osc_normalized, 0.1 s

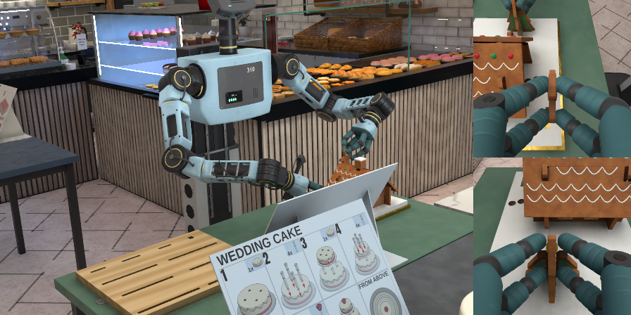R 490 -19 68, -2 85 -53, 100 3 0, 10, tips 19 -13 131, 19 13 131, -19 12 131, -19 -13 131. L 406 227 132, 0 -77 -64, -100 -1 0, 1, tips 18 9 131, 19 -9 131, -19 -8 131, -19 9 130. Base. Camera 1839 -1319 736, -77 57 -28, 61 79 -5

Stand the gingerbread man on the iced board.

[-0.001, -0.001, 0.007, 0.000, 0.000, 0.000, 0.65, 0.000, 0.000, 0.000, 0.000, 0.000, 0.000, 0.000, 0.000, 0.000, 0.000, 0.000, 0.000, 0.007, 0.005, -0.069, 0.000, 0.000, 0.000, 0.99, 0.000, 0.000, 0.000, 0.000, 0.000, 0.000, 0.000, 0.000, 0.000, 0.000, 0.000, 0.000, 0.000, 0.000, 0.000]
